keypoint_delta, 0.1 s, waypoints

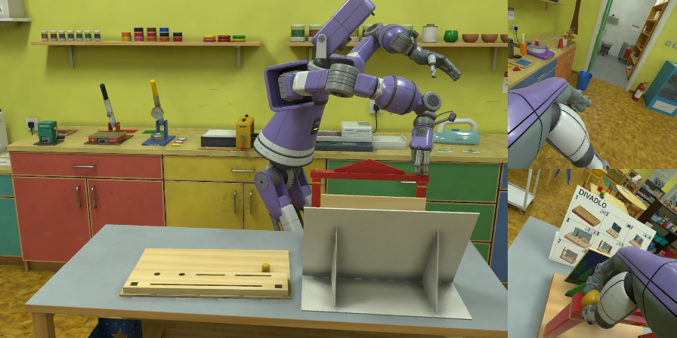R 533 446 1591, 2 100 -2, -44 -1 -90, 13, tips 14 33 124, 24 61 124, 4 61 123, -10 43 56. L 747 191 2065, 28 65 -70, -93 0 -36, 96, tips 15 12 123, 21 -106 124, 4 -106 125, -13 -107 122. Base. Camera 704, 0 27 96, 100 0 0

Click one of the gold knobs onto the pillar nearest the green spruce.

R499494498494500491505500515t503516495i498494498m502493499r500499501 L501500499499500499499500500 B500500500
